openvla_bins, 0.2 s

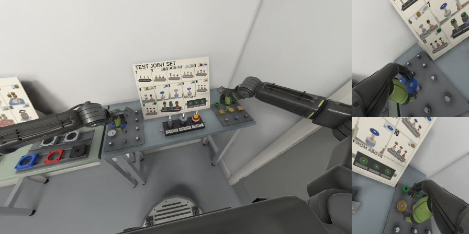R 277 -65 676, 1 67 75, 1 -75 67, 46, tips 15 16 124, 23 77 125, 6 78 125, -10 40 66, -21 39 60. L -270 44 585, 1 66 75, 24 73 -64, 35, tips 15 -25 124, 24 -75 125, 6 -75 125, -10 -41 63, -21 -40 57. Base. Head -10 48. Camera 1331, 0 -67 -75

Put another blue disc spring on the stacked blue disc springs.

128 128 127 128 128 128 124 128 128 128 128 128 128 128 128 128 128 128 128 128 128 128 146 109 110 128 131 134 53 128 128 128 128 128 128 128 128 128 128 128 128 128 128 128 128 128 128 128 128
